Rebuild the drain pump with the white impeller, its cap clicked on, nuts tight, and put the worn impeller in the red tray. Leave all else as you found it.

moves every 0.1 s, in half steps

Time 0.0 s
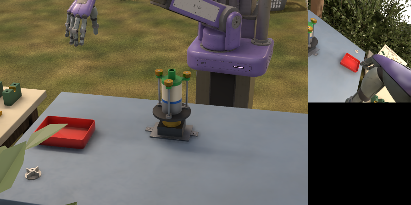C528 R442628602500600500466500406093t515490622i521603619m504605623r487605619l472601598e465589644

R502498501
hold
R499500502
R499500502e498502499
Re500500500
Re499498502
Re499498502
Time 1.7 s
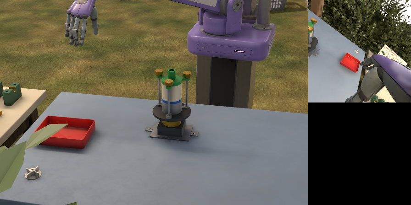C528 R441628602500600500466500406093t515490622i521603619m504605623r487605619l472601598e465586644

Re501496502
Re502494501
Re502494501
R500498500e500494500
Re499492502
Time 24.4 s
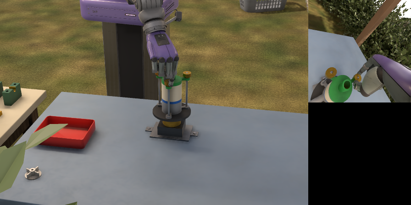C528 R505640544500600500542500409002t514533621i515565623m506534582r492530575l483531566e483590592

R498498501501388498500t505529486i506469489m501499496r500499496l501499496
R499496502501382498500t506530485i505467487m501499496r500499496l501499496
R499496502501380498500m500499496r500499496l500499496
R499496502501382498500m500499496r500499496
R499498502502382501500t507531484i506468488m500499496r500499496
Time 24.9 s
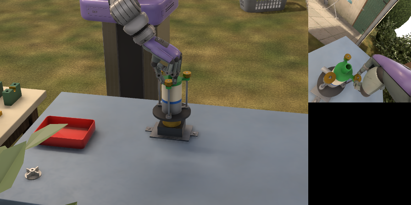C528 R504640544500600499599500489001t513532622i516564622m507533576r492529569l484530559e473590569

R499498504502382501500m500499496r500499496l500501499
R499498504502382501500
R499496504502388501500i506469488m500500497r500500497l500501499
R499496504502424501500
R499496504502466501500
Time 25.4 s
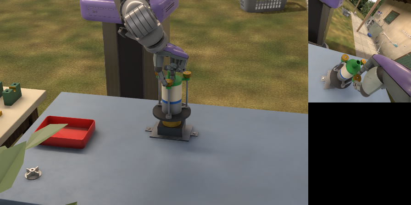C528 R505640544500600500568500573001t515532622i515564622m507532572r492528566l483531557e483589546

hold
Rt506532483m500500498r500501498
hold
hold
R499498504500508500500t504519493i503483495m500500501r500500499
R498498501500520500500t500502500i500498500m500500501r500499500
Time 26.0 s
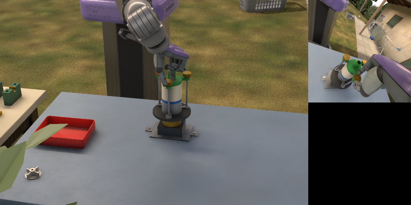C528 R505640544501600500566499575002t515532622i516564622m507532570r492529565l483531557e484590545

R498498501499556502500t500499500i500501500
R497498503499594502500
R499498504500614500500t501499500i500500499
R499498502498618499500t501499500i500501500
R498498501498620499500t501496500i500504500
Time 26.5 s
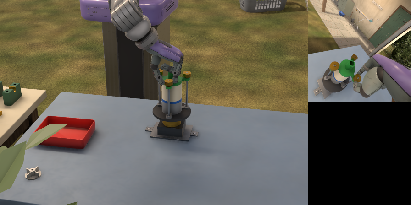C528 R505640544500600501598500519006t514529622i515566623m507532571r492528565l483531557e474590562

R497496503498620499500t501493500i500507500m500500506r500500503l500500506
R499496504498620499500t501495500m499502511r499502507
R499496502498620501500t500503500i500496500m499504515r499504512l499502513
R499498502498620501500t500506500i500491499r499503509
R499496502496614501500t500506500
